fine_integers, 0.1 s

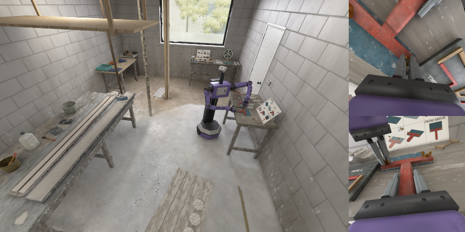R 421 231 867, 36 92 -17, 93 -37 0, 37. L 386 348 886, 0 0 -100, -97 -23 0, 13. Base. Camera 2109 -1389 2324, -76 21 -61, 25 97 2
42145,23069,86745,-16317,-11094,-13697,3747,38572,34761,88594,-24616,19451,-42,1311,0,0,0

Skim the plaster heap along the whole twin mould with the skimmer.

42107,23130,86785,-16242,-11111,-13666,33,38554,34680,88577,-19161,24926,37,0,-2,-1,0
